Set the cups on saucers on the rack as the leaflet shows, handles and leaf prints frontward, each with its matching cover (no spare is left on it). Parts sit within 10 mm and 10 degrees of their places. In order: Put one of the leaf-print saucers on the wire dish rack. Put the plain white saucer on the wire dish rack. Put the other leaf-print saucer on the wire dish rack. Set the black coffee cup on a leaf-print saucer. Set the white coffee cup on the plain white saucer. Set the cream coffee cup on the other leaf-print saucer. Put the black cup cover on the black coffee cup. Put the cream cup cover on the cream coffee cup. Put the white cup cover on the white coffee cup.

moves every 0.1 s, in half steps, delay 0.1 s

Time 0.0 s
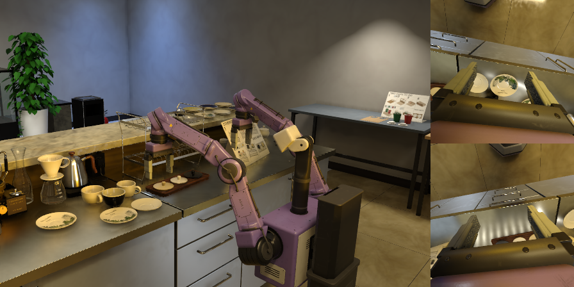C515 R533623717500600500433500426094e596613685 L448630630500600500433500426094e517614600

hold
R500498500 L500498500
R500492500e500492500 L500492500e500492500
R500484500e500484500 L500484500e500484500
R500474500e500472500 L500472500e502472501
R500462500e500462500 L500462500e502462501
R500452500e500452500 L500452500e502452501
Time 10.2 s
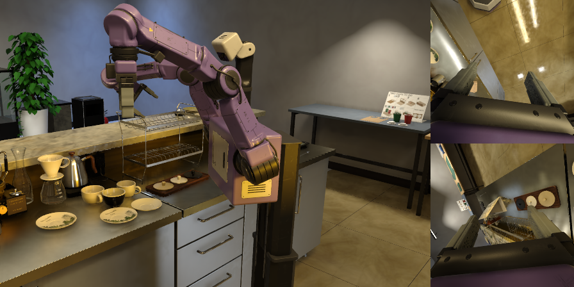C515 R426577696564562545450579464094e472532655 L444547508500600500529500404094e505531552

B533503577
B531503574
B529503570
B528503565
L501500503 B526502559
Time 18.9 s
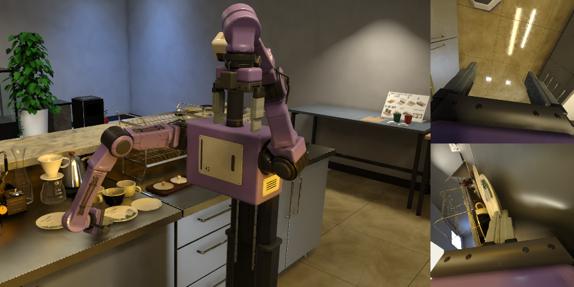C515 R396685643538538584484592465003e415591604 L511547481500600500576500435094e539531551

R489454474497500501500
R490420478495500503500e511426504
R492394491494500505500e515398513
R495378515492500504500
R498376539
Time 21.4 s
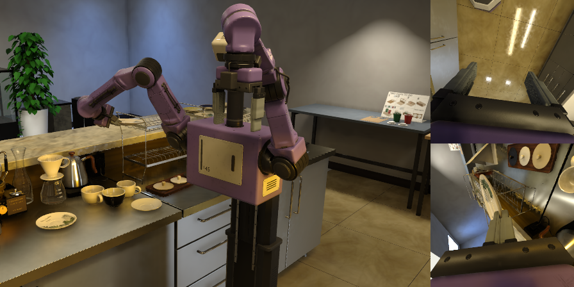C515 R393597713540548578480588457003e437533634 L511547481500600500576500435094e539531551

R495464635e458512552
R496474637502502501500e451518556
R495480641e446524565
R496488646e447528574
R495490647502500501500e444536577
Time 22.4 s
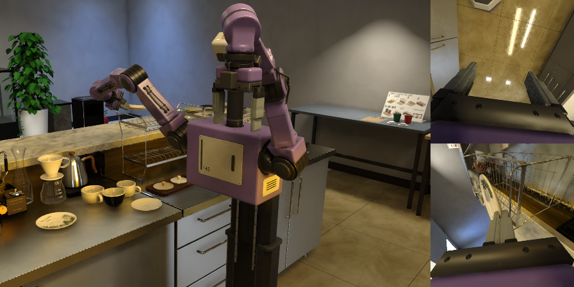C515 R392590768541550576478587455003e420542661 L511547481500600500576500435094e539531551

R496494591e472550560
R497494562e480538542
R497494535e488524524
Re493514510
R499494504502500501500
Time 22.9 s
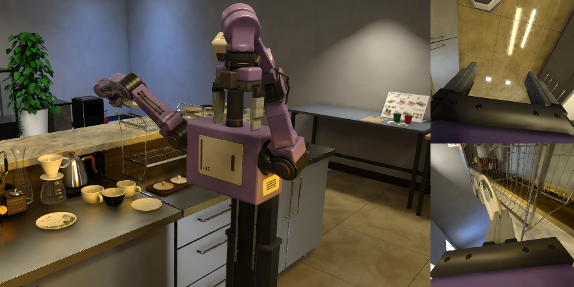C515 R391590785542550576478587455003e415551673 L511547482500600500576500435094e539531551

hold
R498496499
hold
hold
hold
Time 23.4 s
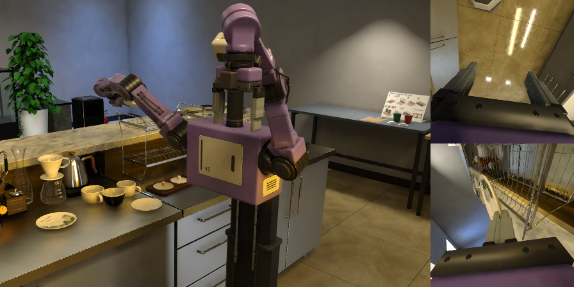C515 R391589786541550576478587456003e414552674 L511547481500600500576500435094e539531551

B493500499
B481500499
B467500498
B456500497
B446500495
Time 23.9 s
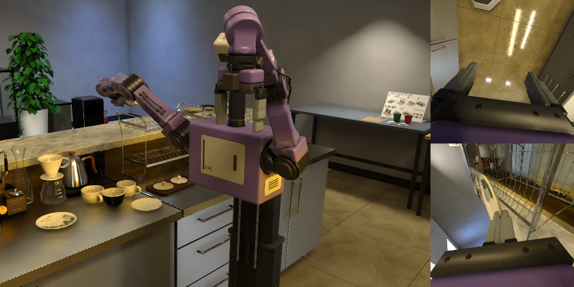C515 R394589790542549577478587456003e419552680 L514548485501600501576500435094e543531556

B439500494
B435500494
B435500494
B437500495
B443500495
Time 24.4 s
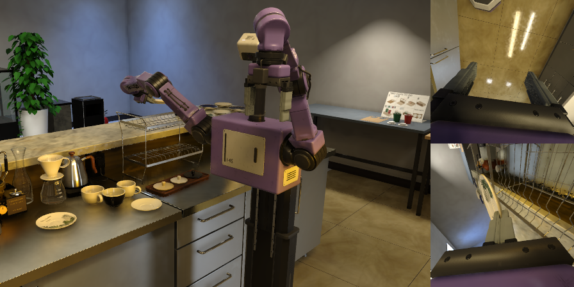C515 R417589815543550576477587456003e440552705 L532547508500600500575500434094e562531579

B451500496
B462500497
B475500498
B489500499
R493496489
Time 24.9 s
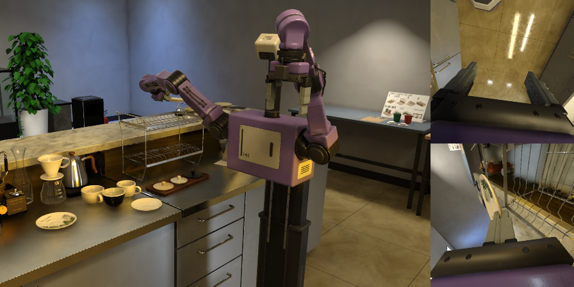C515 R438589838544550575476587456003e456552724 L548547530500600499574500433094e577531597

hold
hold
hold
hold
hold
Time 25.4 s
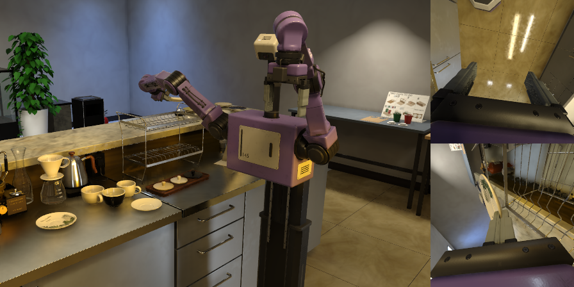C515 R437589837544549575476587457003e457552725 L547548528500600500574500433094e577531597

hold
hold
hold
hold
hold
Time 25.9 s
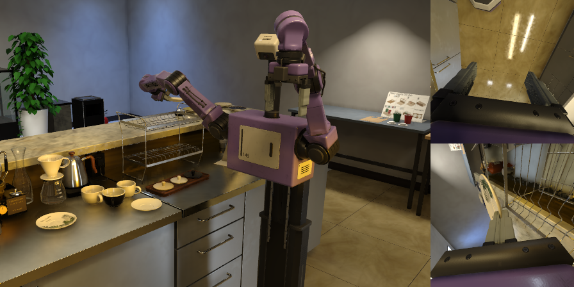C515 R437589837544549575476587457003e457552725 L547547528500600500574500433094e577531597

hold
hold
R501512498
R503528499
R506556502
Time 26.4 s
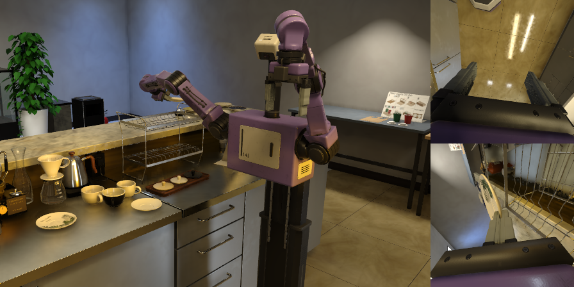C515 R437589837544550575476587457003e457552725 L547547529500600500574500433094e577531597

R509576505500502500500
R509578505
R505564504
R504540501
hold
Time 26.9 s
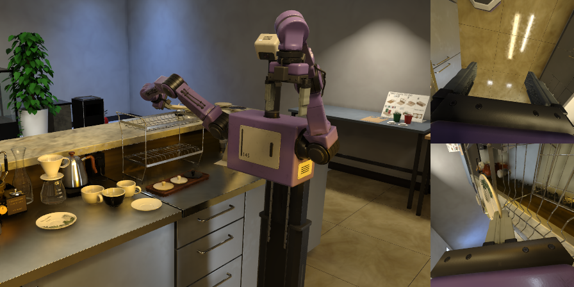C515 R438602838544550575476587457003e454556725 L547547529500600500574500433094e577531597

hold
hold
hold
hold
R500506500
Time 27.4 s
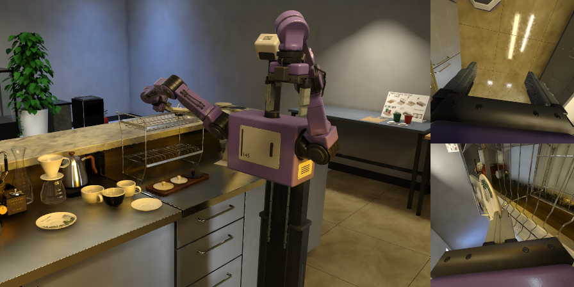C515 R438605838544550574476587456003e453557725 L548547529500600500574500433094e577531597

R500514500
R500528500503502499500
R502538501
R501542504
R502538507
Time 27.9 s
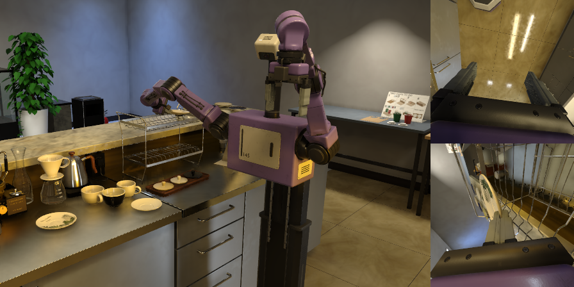C515 R438608838545549574476587457003e452559726 L548547529500600500574500433094e577531597

R501528509
R504518508
hold
hold
hold
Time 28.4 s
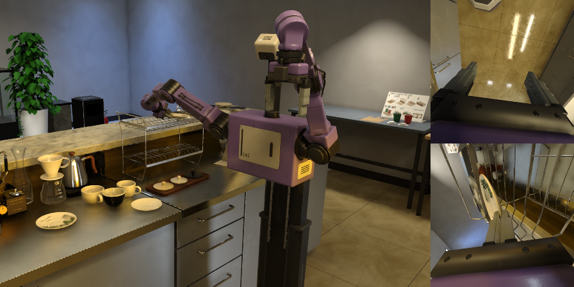C515 R439614840545549574475587457003e451562727 L547547529500600500574500433094e577531597

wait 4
R503496499
hold
hold
hold
R500498500500500500531
hold
hold
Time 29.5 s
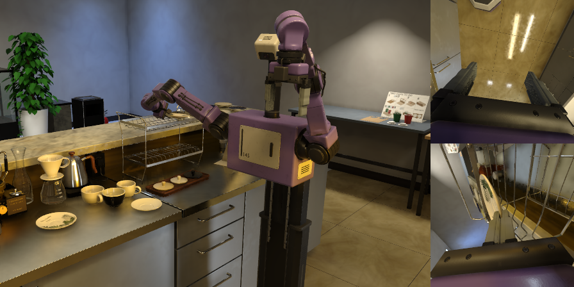C515 R439614840545549574476587457017e451562727 L547547529500600500574500433094e577531597

hold
R501500498
R497498495
R493492487
R488476477
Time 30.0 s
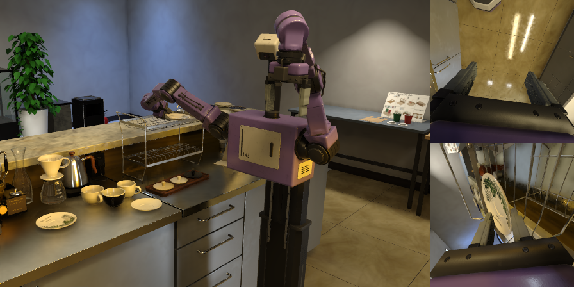C515 R439614839545549574476587457034e451562727 L547547529500600500574500433094e577531597

R483458467
R479428462
R478406455499500502497
R480404437e521446452
R483418415
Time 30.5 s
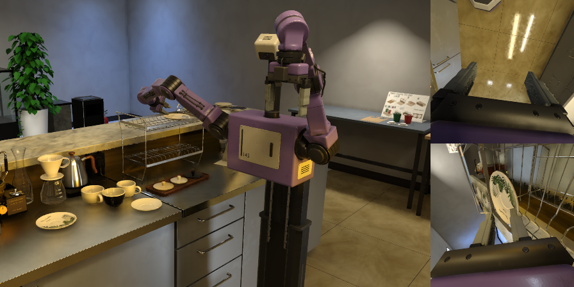C515 R435605834545549575476587457031e452557722 L547547529500600500574500433094e577531597

R485446388
R485468367498500499495
R485482355
R485490348498500499497
R487494349497500501500
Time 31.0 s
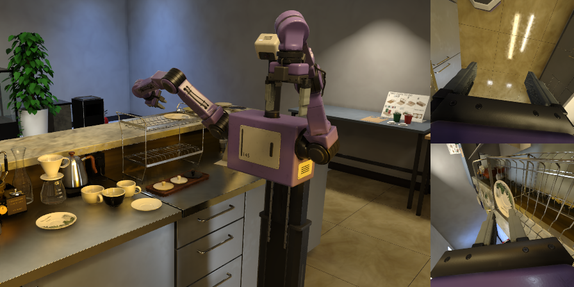C515 R432593810544550575475587457023e456548705 L547547529500600500574500433094e577531597

R489498350497500501497
R488506352e536488400
R487514355
R488524358498500499500
R487534362
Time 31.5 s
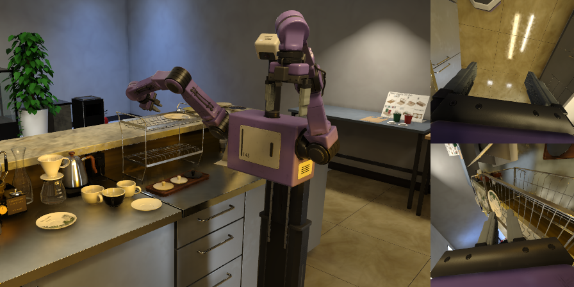C515 R429593781543551575475586456020e462544684 L548547529500600500574500433094e577531597

R488546366497500501500
R489556371497500501497
R490566373
R491576377496500501500
R490588379
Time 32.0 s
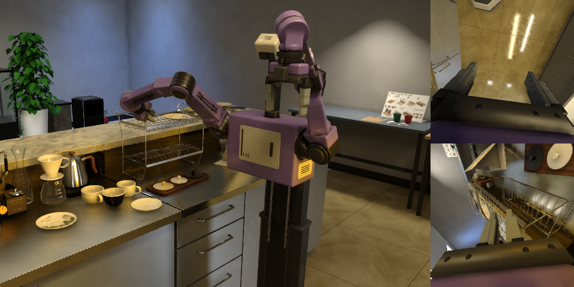C515 R427601758542552575474586455017e467548668 L548547529500600500574500433094e577531597

R489596383
R488600385
R490604386497500501500
R490604386
R490604386497498501500
